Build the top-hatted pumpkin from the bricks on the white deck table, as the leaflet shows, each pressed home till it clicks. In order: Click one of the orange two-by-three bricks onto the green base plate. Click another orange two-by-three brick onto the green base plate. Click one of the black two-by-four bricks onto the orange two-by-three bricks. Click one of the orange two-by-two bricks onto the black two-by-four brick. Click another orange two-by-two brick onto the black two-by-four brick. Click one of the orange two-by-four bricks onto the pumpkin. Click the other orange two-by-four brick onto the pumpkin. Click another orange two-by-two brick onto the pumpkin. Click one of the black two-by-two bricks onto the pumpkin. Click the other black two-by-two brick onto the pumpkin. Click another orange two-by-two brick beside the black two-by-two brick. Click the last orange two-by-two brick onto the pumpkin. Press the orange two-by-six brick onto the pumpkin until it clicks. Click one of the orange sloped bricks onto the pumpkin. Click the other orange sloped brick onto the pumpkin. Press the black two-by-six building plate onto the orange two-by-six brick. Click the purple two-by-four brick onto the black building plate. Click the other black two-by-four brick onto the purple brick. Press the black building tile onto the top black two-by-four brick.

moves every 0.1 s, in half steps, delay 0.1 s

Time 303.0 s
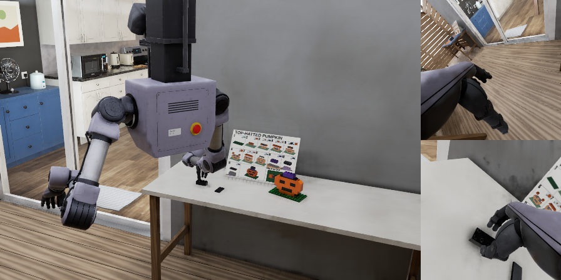C517 R494720773500600500538500592044t515517624i523576625m505576625r489540566l473538560e509656673 L348693614500600500558500418096t515512623i526395624m505394625r484394622l460398603e401646522

R500522500t500508500i499492500m500492500
R500512500t500511500i499490500m500490500
R500504500t500510500i499489500m500489500
Rt500501500i500499500m500501500
Rt501511497i500494498m500496498r500501499l500500499
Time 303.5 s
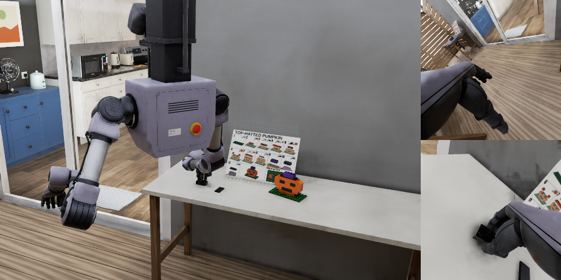C517 R493725773500600500538500592028t515524625i522567626m505568626r489540566l473538560e507655674 L348693614500600500558500418096t515512623i526395624m505394625r484394622l460398603e401646522

Rt503526492i499489496m500490495r500500497l500500497
Rt504534487i499483494m500484493
R500498500t504532487i499483494r500500497
R500486500t504534486i498480493m500483493r500500497l500500498
R500468500t504533487l500500498
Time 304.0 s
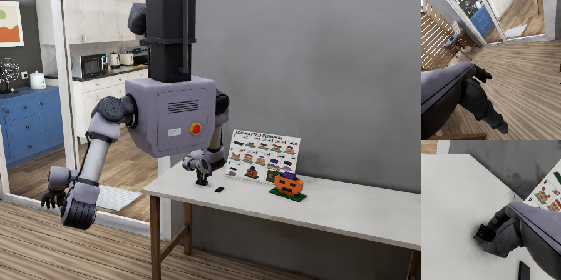C517 R493725773500600500538500592026t515527624i522567625m505567625r489540563l473538557e508655674 L348693614500600500558500418096t515512623i526395624m505394625r484394622l460398603e401646522

R502442501r500500497l500500498
R502418501l500500498
R500404500r500501497l500501498
R500402500
R500412500r500501498l500501498
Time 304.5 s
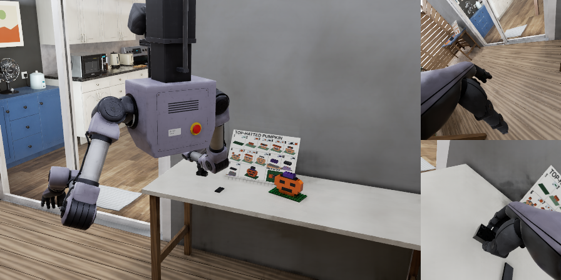C517 R494708773500600501538499592025t514526624i522567625m505567625r489540558l473538554e513656672 L348693614500600500558500418096t515512623i526395624m505394625r484394622l460398603e401646522

R500430500
R500454500
R500472500r500502499l500501499
hold
hold
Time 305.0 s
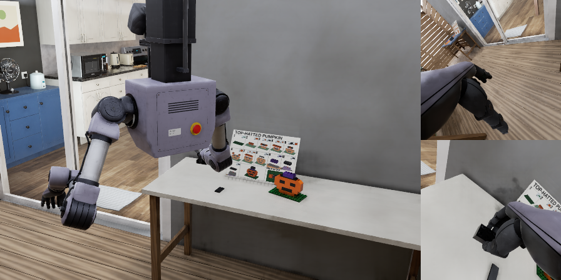C517 R494691772500600501538499592025t514526624i522567625m505567625r488542556l472539551e516655674 L348693614500600500558500418096t515512623i526395624m505394625r484394622l460398603e401646522

R500500500
hold
B500499499
B498495491
B494488476
B489480460
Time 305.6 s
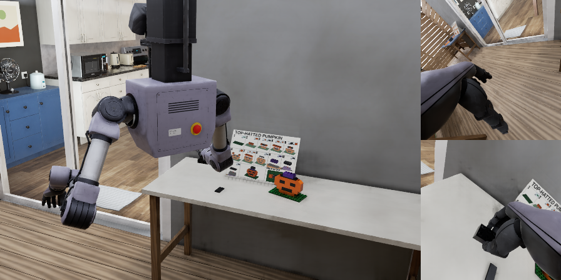C517 R498691772500600500540500592025t514526624i522567625m505567625r488543556l472540551e518655674 L349692616500600500556500417096t515512623i526395624m505394625r484394622l460398603e401646523

B485474447
B482468437
B480466432
B480466431
B482469436
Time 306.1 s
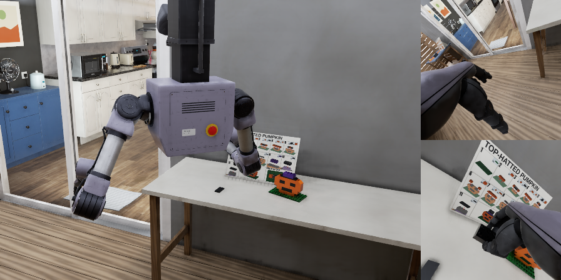C517 R554691762500600501559500581025t514526624i522567625m505567625r488543556l472540551e549655663 L374693642500600500537500407096t515512623i526395624m505394625r484394622l460398603e404646539

B485474446
B489480458
B493487474
B497495490
hold
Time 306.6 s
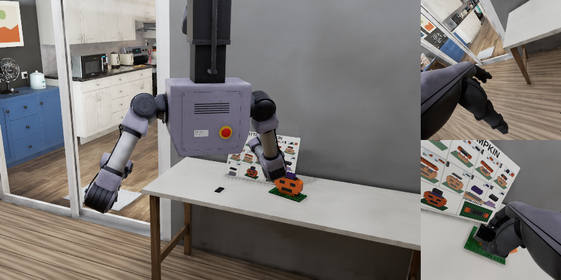C517 R593691747500600501571500570025t514526624i522567625m505567625r488543556l472540551e575654648 L396693657500600500522500402096t515512623i526395624m505394625r484394622l460398603e409646552

hold
hold
Rt505534487
hold
hold
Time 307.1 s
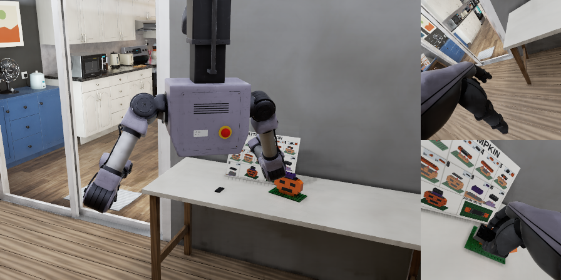C517 R592691747500600500571500571025t515526624i522567625m505567625r488543556l472540551e575655648 L396693657500600500522500402096t515512623i526395624m505394625r484394622l460398603e409646552

R511488497500498500500
R528478496500496500500
R555474493500494500500
R576478490499492502500
R583492486499490502500
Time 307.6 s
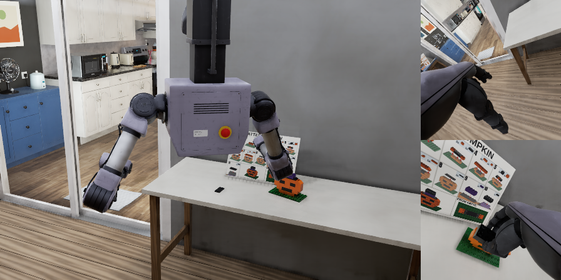C517 R600687746500600500568500573025t515526624i522567625m505567625r488543556l472540551e582652646 L395693657500600500522500402096t515512623i526395624m505394625r484394622l460398603e409646552

R577508488502492501500
R552516491502494501500
R528516496
hold
hold
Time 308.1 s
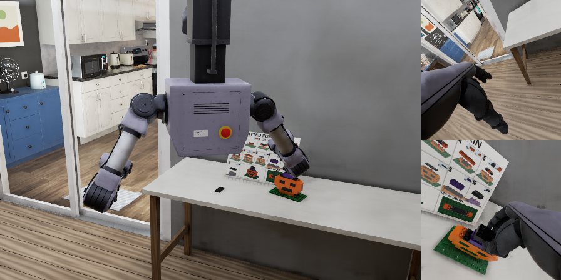C517 R614689743499600501564500577025t515526624i522567625m505567625r488543556l472540551e598646642 L396693657500600500522500402096t515512623i526395624m505394625r484394622l460398603e409646552

R500500500
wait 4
R497500501
hold
hold
hold
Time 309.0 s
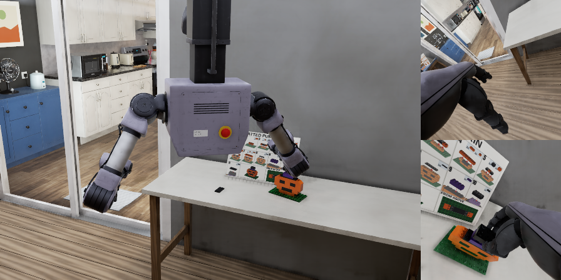C517 R614689743499600501564500577025t515526624i522567625m505567625r488543556l472540551e598646642 L396693657500600500522500402096t515512623i526395624m505394625r484394622l460398603e409646552

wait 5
R502510501500496500500
R504518500500494500500
R504518500
R501512498
R499510497499500502500
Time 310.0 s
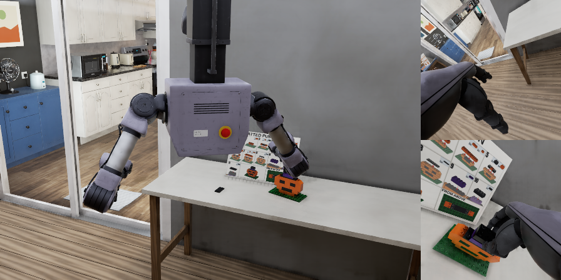C517 R615692743499600501562500578025t515526624i522567625m505567625r488543556l472540551e597646641 L396693657500600500522500402096t515512623i526395624m505394625r484394622l460398603e409646552

R498514496497500501500
R497520493
R496526491497500501500
R496532488496502502500t505534486i499481494m500485495
R496534488t504534486m500484494
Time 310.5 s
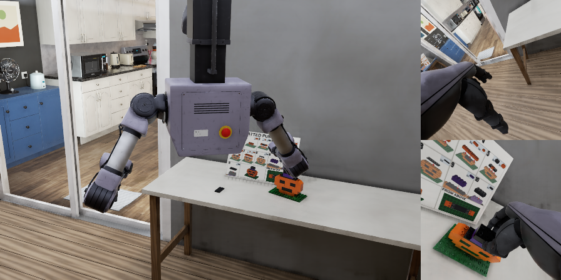C517 R615693744499600500562501578025t515526624i522566625m505567624r488543556l472540551e597646641 L396693657500600500522500402096t515512623i526395624m505394625r484394622l460398603e409646552

hold
hold
R497514493499500502500t503526491i499486496m500488496
R499502497500500500500t501509498i500495499m500496499
R500500500t500499500i500501500m500500499
Rm500501500
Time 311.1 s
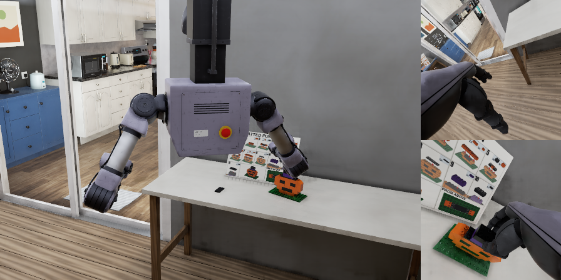C517 R615693744499600500563501578026t515526624i522567625m505567625r488543556l472540551e597647641 L396693657500600500522500402096t515512623i526395624m505394625r484394622l460398603e409646552

hold
Rt500500499i500501500m500501500
Rt500498500i500503500m500503500
Rt500493500i501507500m500507500r500499503l500499502
Rt501492501i501508500m500508501r500498506l500498505
Rt501495501i500505500m500505501r500497507l501498506
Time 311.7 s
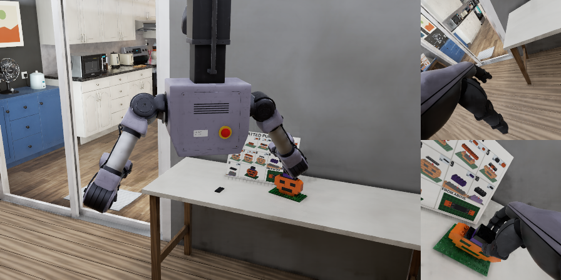C517 R615693744499600500563501578035t514521624i523571625m505571624r488543556l472540551e596647642 L396693657500600500522500402096t515512623i526395624m505394625r484394622l460398603e409646552

Rt500499500r500498506l500499505
Rt500501500r500499504l500500504
Rr500500503l500500502
hold
hold
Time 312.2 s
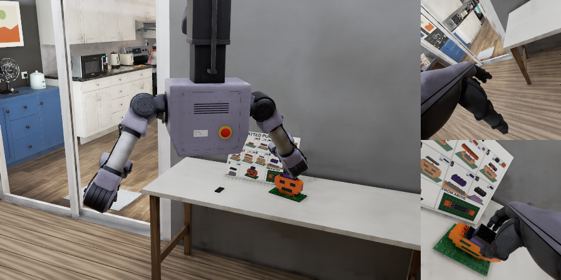C517 R615693744499600500563501578044t515517624i523576625m505577625r489540565l473538559e596647642 L396693657500600500522500402096t515512623i526395624m505394625r484394622l460398603e409646552

R500478500
R500458500
R502456501
R500468500
R498482499
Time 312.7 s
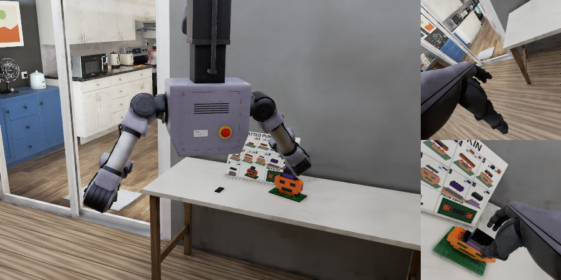C517 R615686744499600500563500578044t515517624i523576625m505577625r489540566l473538559e599644642 L396693657500600500522500402096t515512623i526395624m505394625r484394622l460398603e409646552

hold
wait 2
Rt500499500i500502500m500499500
Rt500493501i501509502m500489495
Rt500483501i502519501m500475479
Rt500476500i502522500m500470460
